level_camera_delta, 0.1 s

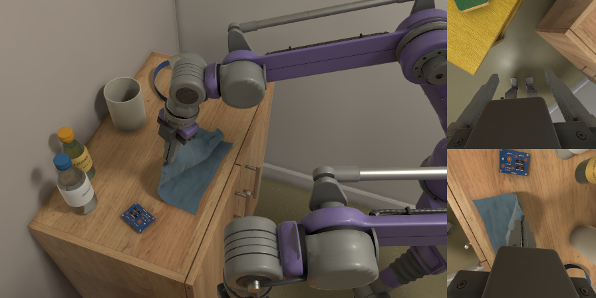R -119 765 573, -24 97 1, -74 -19 64, 2. L 38 711 208, 0 100 0, -38 0 92, 80. Camera 1686, 1 79 61, 100 -1 0

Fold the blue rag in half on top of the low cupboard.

R522512477502487503498 L500500500
